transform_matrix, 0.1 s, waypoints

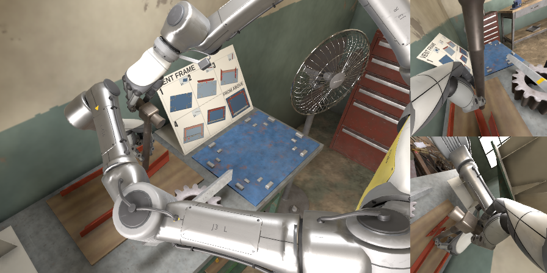R 684 153 377, 42 -3 -91, 6 100 0, 14, tips 15 31 134, 18 73 135, 7 49 68, -11 47 60. L 704 151 175, -26 2 -97, 6 100 0, 6, tips 16 -35 134, 17 -65 135, 7 -48 67, -11 -47 60. Base. Camera 178 543 834, 44 -58 -68, -79 -61 0
right matrix: -0.906 0.064 0.418 0.684 0.059 0.998 -0.026 0.153 -0.419 0.001 -0.908 0.377; gripper: 0.014; thumb: 0.015 0.031 0.134; index: 0.018 0.073 0.135; middle: 0.007 0.049 0.068; ring: -0.011 0.047 0.060
left matrix: -0.964 0.064 -0.260 0.704 0.062 0.998 0.017 0.151 0.260 0.000 -0.966 0.175; gripper: 0.006; thumb: 0.016 -0.035 0.134; index: 0.017 -0.065 0.135; middle: 0.007 -0.048 0.067; ring: -0.011 -0.047 0.060
base: 0.000 0.000 0.000

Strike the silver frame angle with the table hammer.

right matrix: -0.906 0.071 0.417 0.684 0.067 0.997 -0.025 0.152 -0.418 0.005 -0.908 0.379; gripper: 0.016; thumb: 0.015 0.028 0.134; index: 0.018 0.076 0.135; middle: 0.007 0.048 0.070; ring: -0.011 0.046 0.062
left matrix: -0.964 0.051 -0.260 0.703 0.050 0.999 0.011 0.151 0.260 -0.002 -0.966 0.177; gripper: 0.000; thumb: 0.021 -0.073 0.115; index: 0.025 -0.028 0.114; middle: 0.007 -0.048 0.068
base: 0.000 0.000 -0.001
